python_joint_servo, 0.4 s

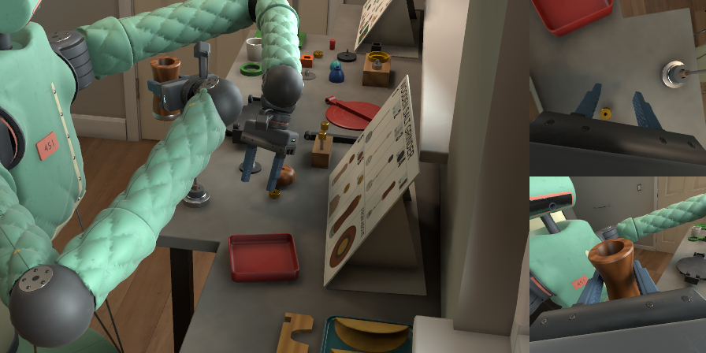R joints 95 53 -76 130 -7 59 -69, 418 -35 300, -68 71 -19, 72 70 0, 48. L joints 101 44 -94 122 112 -69 -37, 595 30 62, -16 -37 -92, -92 38 1, 54. Torso joints 445. Camera 901 -1562 1020, -16 85 -50, 98 19 2
right.servo_j([1.656, 0.922, -1.321, 2.272, -0.123, 1.032, -1.205])
right.gripper.move(0.048)
left.servo_j([1.754, 0.760, -1.648, 2.134, 1.947, -1.208, -0.647])
left.gripper.move(0.054)
torso.move(0.445)

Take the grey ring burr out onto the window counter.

right.servo_j([1.656, 0.921, -1.323, 2.271, -0.124, 1.033, -1.206])
right.gripper.move(0.038)
left.servo_j([1.637, 0.899, -1.542, 2.256, 2.160, -1.115, -0.871])
torso.move(0.446)
